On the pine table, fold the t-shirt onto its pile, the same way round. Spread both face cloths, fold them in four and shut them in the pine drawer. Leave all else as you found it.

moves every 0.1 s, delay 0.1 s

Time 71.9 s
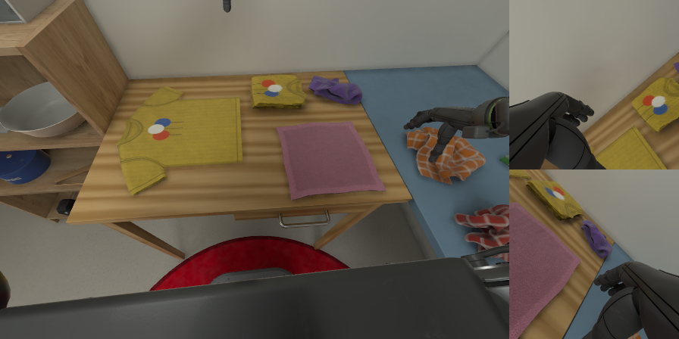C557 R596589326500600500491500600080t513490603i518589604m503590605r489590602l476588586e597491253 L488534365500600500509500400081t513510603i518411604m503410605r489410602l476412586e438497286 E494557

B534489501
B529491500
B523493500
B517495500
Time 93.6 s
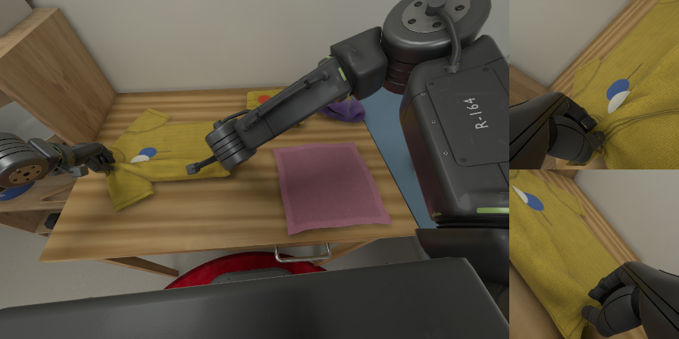C557 R481610326500600500467500594000t516537602i518549606m506547605r490540602l476542592e556533317 L406610321500600500499500400000t518457600i516446606m503458603r490458602l476457592e373553232 E494557

R503475499 L502475499
R503475499 L502475498501501500500
R503475499501500500500 L502475498
R503475498 L503475498502501500500
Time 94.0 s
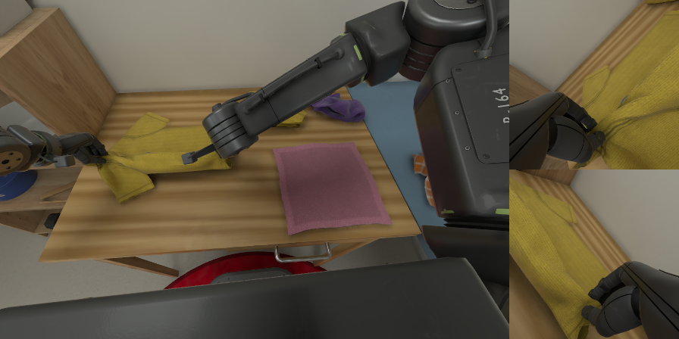C557 R482601326500600500467500594000t516537602i518550606m506547605r490540602l476542592e559527315 L406601321500600500499500400000t518457600i516446606m503458603r490458602l476457592e373553230 E494557

R503475498502500501500 L503475498502501500500
R504475498502500501500 L504475498502501500500
R504476499502500501500e508483492 L504475498502501500500
R505476499503500501500 L504475498502501500500
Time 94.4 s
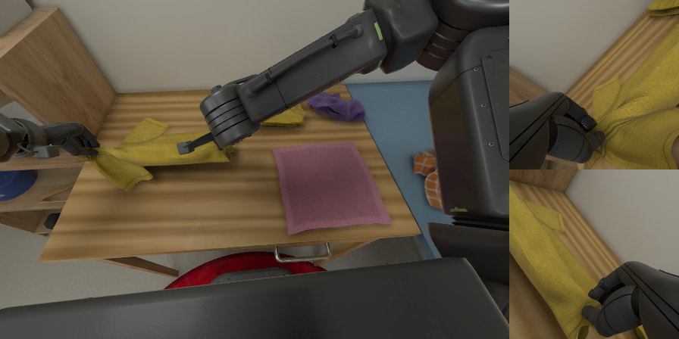C557 R483593326499600502466498594000t516537602i518550606m506547605r490540602l476542592e561522313 L407593321500600502498502400000t518457600i516446606m503458603r490458602l476457592e373553229 E494557

R505475498503500501500e507480490 L504475499503502500500
R505475498503500501500e506475487 L504475498504502500500
R505476498503500501500e504473485 L504476498504502500500
R504479498503500501500e505477487 L504479498
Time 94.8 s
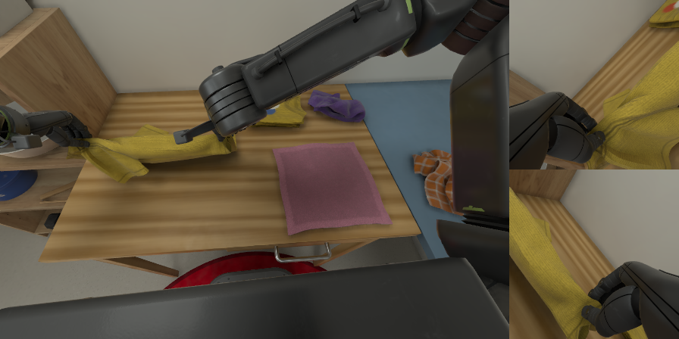C557 R484584326498600505467494594000t516537602i518550606m506547605r490540602l476542592e564516310 L408584320501600506496506400000t518457600i516446606m503458603r490458602l476457592e373552228 E494557

R504483498503500501500 L504483498503501500500
R503487499 L504487499
R503491499 L503490499502501500500
R502496499501500500500
